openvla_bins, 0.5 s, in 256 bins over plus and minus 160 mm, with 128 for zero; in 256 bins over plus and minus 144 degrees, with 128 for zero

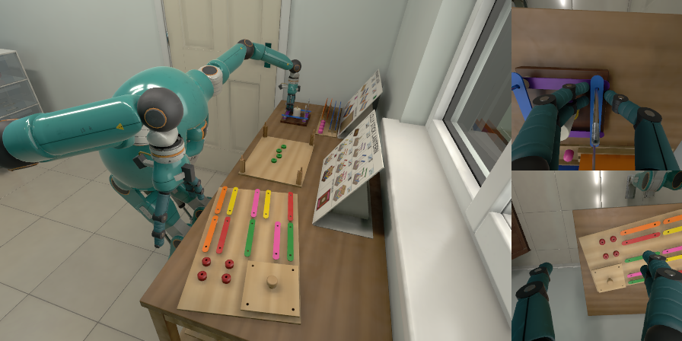R -162 93 587, -3 82 57, 31 -53 78, 126, tips 0 -75 146, 12 74 147, -12 74 147. L 209 -372 1633, -1 83 56, 33 -53 78, 21, tips 0 20 146, 12 -19 147, -12 -19 147. Base. Camera 666, 3 -82 -57

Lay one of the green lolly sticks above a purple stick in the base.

128 128 128 128 128 128 255 128 128 128 128 128 128 128 128 128 128 128 128 128 128 128 60 128 131 128 128 125 128 128 126 128 128 128 128
